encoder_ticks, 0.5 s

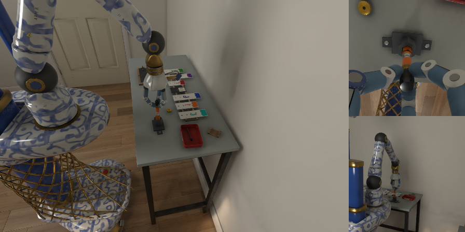R joints -18 18 -13 121 6 41 109, 437 43 133, 1 0 -100, -32 -95 0, 10, tips 0 -14 145, 13 4 145, -9 8 144. Torso joints 515. Base. Camera 445 -552 620, 8 72 -68, 100 -9 3
1839,2257,1895,3424,2119,2515,3293,10,0,-14,145,13,4,145,-9,8,144,515,0,0,2048

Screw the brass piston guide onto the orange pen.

1814,2257,1868,3425,2131,2516,3412,30,0,15,125,-25,-12,111,21,-16,115,515,0,0,2048
